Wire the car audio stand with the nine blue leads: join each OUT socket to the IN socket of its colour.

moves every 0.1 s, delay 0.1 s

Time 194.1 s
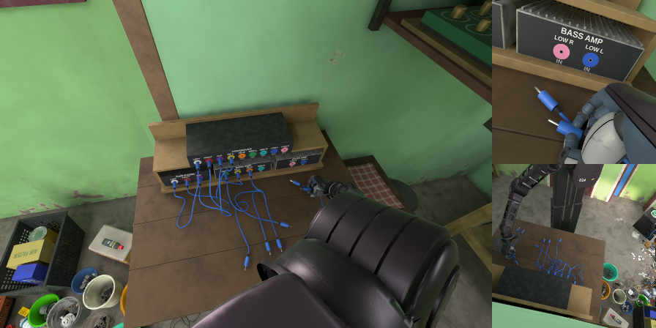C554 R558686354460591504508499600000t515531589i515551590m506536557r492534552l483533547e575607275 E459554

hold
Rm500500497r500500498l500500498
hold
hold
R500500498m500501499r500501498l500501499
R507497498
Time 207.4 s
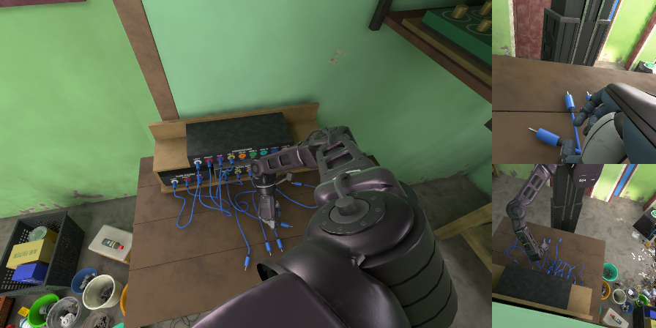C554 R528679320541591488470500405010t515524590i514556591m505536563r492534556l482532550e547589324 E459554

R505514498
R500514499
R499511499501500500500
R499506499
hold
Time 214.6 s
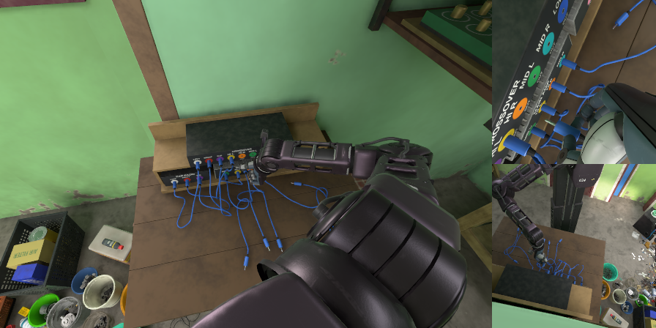C554 R496652355420554527558582506002t516529590i515548591m506537552r491536547l482535542e571589309 E459554

R496500508i501494497
hold
R499499500
R499499499500500500500
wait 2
R498501503506500500500e500508493
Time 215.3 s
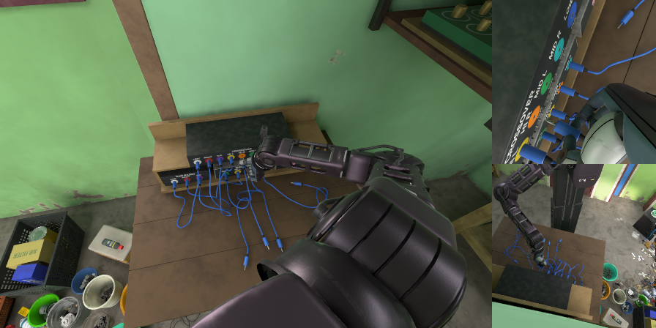C554 R495652357421554529557582505002t516529590i515548592m506537552r491536547l482535542e570591309 E459554

R498503505511500501500e499516486
R498503503510500501500t500506497i501493496
Rt500505498i501494497
hold
hold
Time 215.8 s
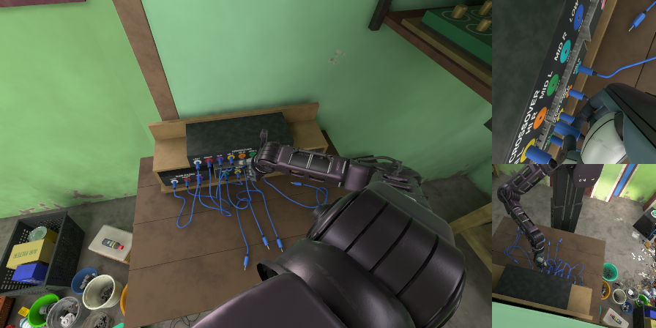C554 R495652359420549535556581514002t516528590i515548592m506537552r491536547l482535542e570595305 E459554

R499501500
R499501501e498505496
R499500503e497507495
R499500503e497507496
R499499502e498505497
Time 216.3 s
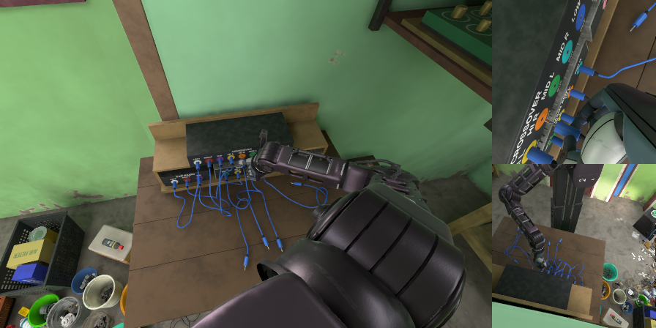C554 R495653360420549535556581514002t516528590i515548592m506537552r491536547l482535542e569598303 E459554

R499498501e498505496
R499497500e498505496
R499497500e498505496
R498498501e497505496
R498499502e496505497
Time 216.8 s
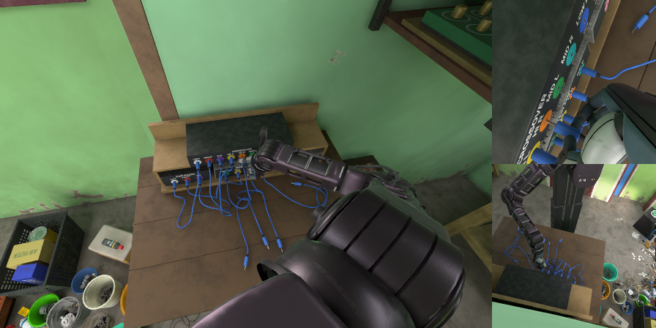C554 R494652360420549534556581514002t515528590i515548592m506537552r491536547l482535542e568600301 E459554

R499500502e498504498
hold
Rt501507497i502493496
Rt501508496i502491495
Rt501510495i502490494
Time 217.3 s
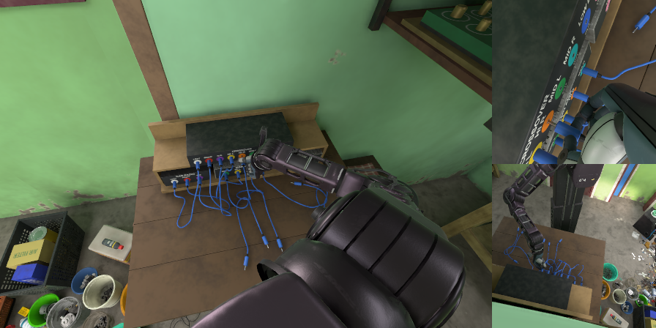C554 R494652361420549535556581514002t515529590i516548592m506537552r491536547l482535542e567601301 E459554

R498499502501504501500t502516492i502485490m500500501l500500501
R498498503504510502500t503523485i504479483e491516486
R498497506504512502500i504478482e487521483
R497497510503508501500e486516491
R496497513t504523484i505478483e488508500
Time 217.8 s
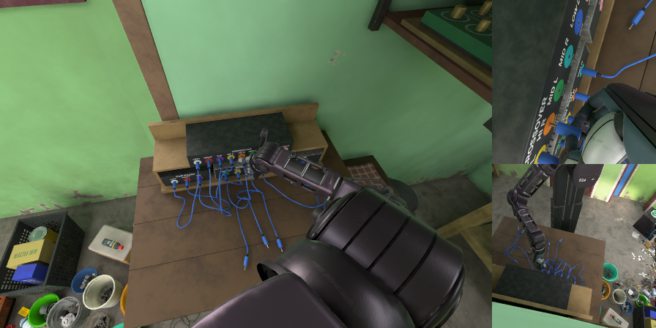C554 R494651363424546545556582510000t514530590i515548591m506537553r491536547l481535543e563608296 E459554

R497498513e490505502
R497497513e491504502
Ri506477482e491505500
R498499506
R499500500e498506492
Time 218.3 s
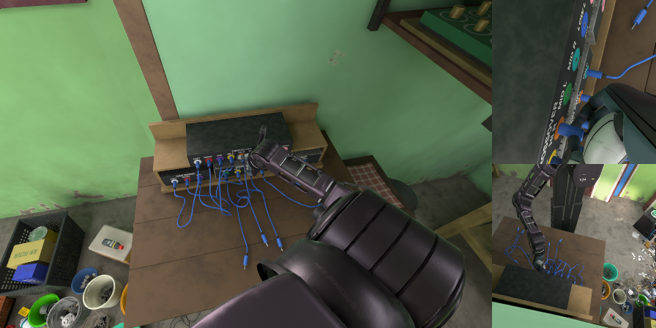C554 R494651366424546546556582510000t512531589i515549592m506537553r491536547l481535543e560610296 E459554

R500500497e499506491
Re499504494
hold
hold
hold
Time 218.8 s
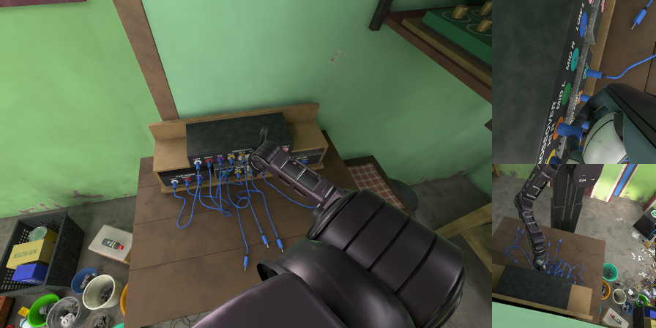C554 R494651364424546546556582510000t513531590i515548592m506537553r491536547l481535543e559612292 E459554

hold
R500500498
R500500497
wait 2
Rt504521486i505479484
Rt503511494i503489493m500499504r500499503l500500501
Rt501498500i500502498m500500505r500497505l501499503
Rt501493502i499507500m500498507r500499504l501498504
Rt500492502i499508500m500500503r500499503l500499503
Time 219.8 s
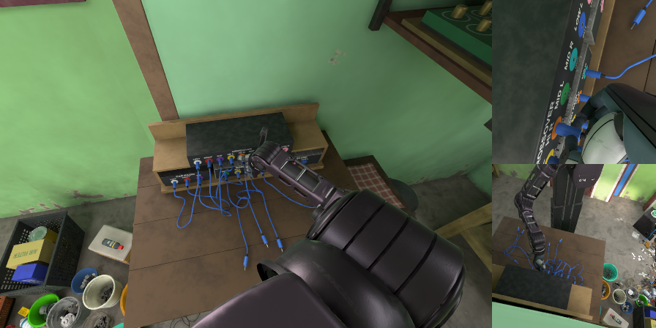C554 R494651364424546546556582511004t514528591i515551591m506536558r492534551l482534546e560612292 E459554

Rt500493501m500500504r500500503
Rt500498499i500502500r500500504l500500501
Rr500500504l500500501
Ri500499500r500500505l500500501
Rm499501502l500500501
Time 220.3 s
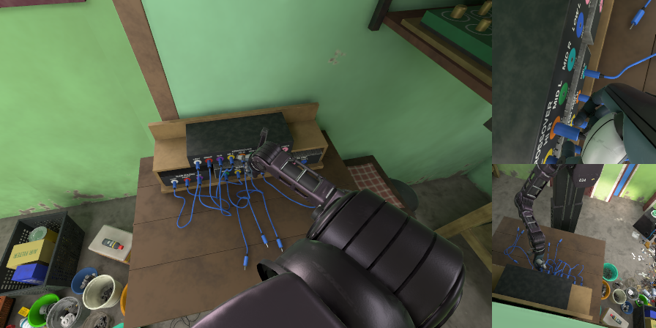C554 R494651364424546547556582511011t514523591i514556591m506536561r492533556l481534548e560612292 E459554

Rt500501500l501499502
hold
R503496496500499500500r500501500
R510488488500498500500m500500502
R516483478500492499500m500500501
R518483468500484499500m500500499r500500499
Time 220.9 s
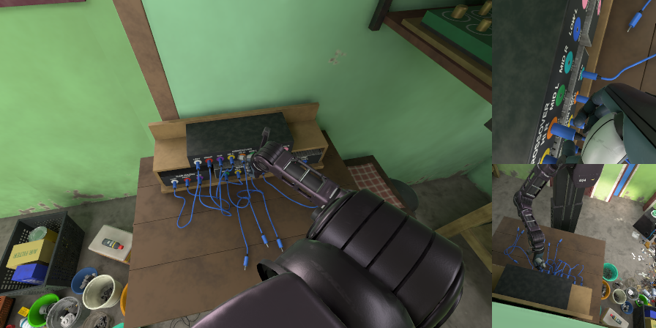C554 R497648360423546545556582512010t514523591i514556592m505537563r492534558l482533550e566609289 E459554

R515487464500476499500m500500499r500500498e542467494
R509492467501469499500e537462503
R503496473501465498500e529461513
R499499478501464498500e520463519
R498501479501464498500
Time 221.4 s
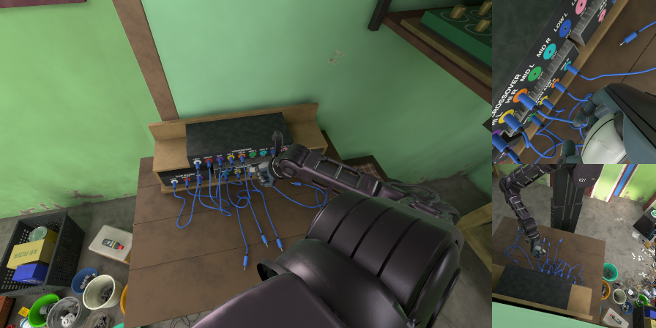C554 R502644344413548505546580538010t514524591i514556591m505537562r492534556l482533550e582592292 E459554

R497501480502464498500
R496502480503464498500
R496503480505464497500
R496505479507464497500
R495507479508465498500
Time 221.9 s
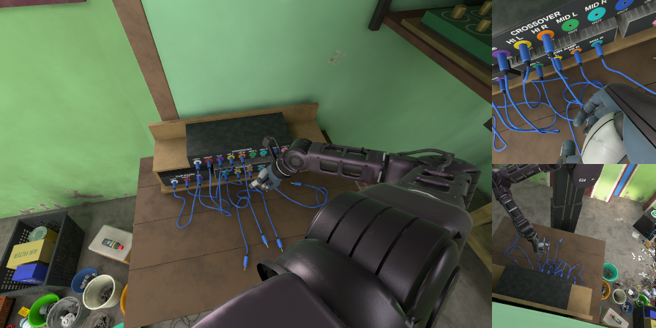C554 R501645333425552460521577561010t514524591i514556591m505537562r492534556l482533550e583582300 E459554

R495509479510465499500
R495511479512466500500
R495513478514466502500
R495514478514468504500
R496515478515468506500
